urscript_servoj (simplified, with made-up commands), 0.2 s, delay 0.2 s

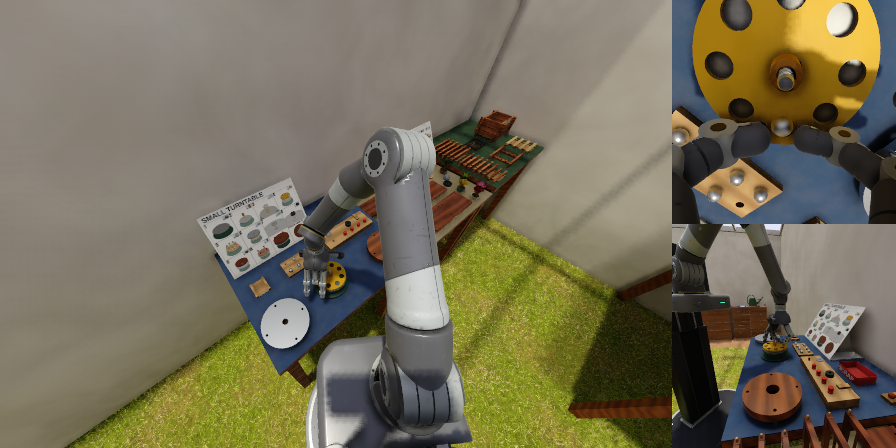R joints 1 44 28 118 -52 33 -118, 483 183 867, 0 0 -100, -98 19 0, 16, tips 0 -22 158, 30 95 176, 0 17 160, -30 95 176. Torso joints 837. Base. Camera 18 150 1703, 66 -6 -75, -9 -100 0
servoj([0.0222, 0.7677, 0.4923, 2.0664, -0.9038, 0.5699, -2.0524])
rq_move(228)
set_thumb([0.000, -0.022, 0.158])
set_index([0.030, 0.095, 0.176])
set_middle([0.000, 0.017, 0.160])
set_ring([-0.030, 0.095, 0.176])
set_torso([0.837])
set_base([0.000, 0.000, 0.0000])

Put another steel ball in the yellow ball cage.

servoj([0.0477, 0.7535, 0.5320, 2.0399, -0.8825, 0.6317, -2.1153])
rq_move(201)
set_thumb([0.000, -0.029, 0.158])
set_index([0.030, 0.121, 0.160])
set_middle([0.000, 0.026, 0.160])
set_ring([-0.030, 0.122, 0.159])
set_base([0.000, 0.000, -0.0001])
